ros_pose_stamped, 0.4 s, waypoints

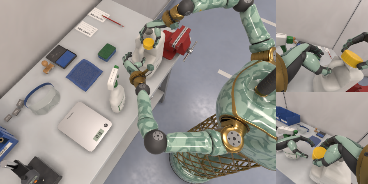R 504 -24 286, -3 49 -87, 100 7 0, 41, tips 12 11 104, 18 63 105, 4 65 106. L 526 29 232, 17 -91 -37, -98 -18 0, 50, tips 12 -8 105, 18 -70 105, 3 -71 105. Camera 219 461 969, 26 -36 -90, -83 -55 -2
right_pose: {position: {x: 0.5036, y: -0.0241, z: 0.2858}, orientation: {x: -0.659, y: -0.707, z: -0.174, w: 0.187}}
right_gripper: {position: 0.0409}
right_thumb: {thumb_x: 0.0122, thumb_y: 0.0105, thumb_z: 0.1044}
right_index: {index_x: 0.0182, index_y: 0.0633, index_z: 0.1054}
right_middle: {middle_x: 0.0040, middle_y: 0.0648, middle_z: 0.1056}
left_pose: {position: {x: 0.5259, y: 0.0295, z: 0.2319}, orientation: {x: 0.638, y: -0.529, z: 0.430, w: 0.358}}
left_gripper: {position: 0.0500}
left_thumb: {thumb_x: 0.0124, thumb_y: -0.0080, thumb_z: 0.1045}
left_index: {index_x: 0.0180, index_y: -0.0705, index_z: 0.1055}
left_middle: {middle_x: 0.0035, middle_y: -0.0706, middle_z: 0.1055}

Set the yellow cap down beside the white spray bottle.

right_pose: {position: {x: 0.4883, y: 0.0351, z: 0.2177}, orientation: {x: -0.677, y: -0.690, z: -0.182, w: 0.183}}
right_gripper: {position: 0.0256}
right_thumb: {thumb_x: 0.0149, thumb_y: 0.0247, thumb_z: 0.1033}
right_index: {index_x: 0.0173, index_y: 0.0549, index_z: 0.1038}
right_middle: {middle_x: 0.0038, middle_y: 0.0587, middle_z: 0.1041}
left_pose: {position: {x: 0.5154, y: 0.0631, z: 0.3038}, orientation: {x: 0.647, y: -0.516, z: 0.437, w: 0.351}}
left_gripper: {position: 0.0502}
left_thumb: {thumb_x: 0.0125, thumb_y: -0.0077, thumb_z: 0.1044}
left_index: {index_x: 0.0179, index_y: -0.0710, index_z: 0.1054}
left_middle: {middle_x: 0.0035, middle_y: -0.0701, middle_z: 0.1054}
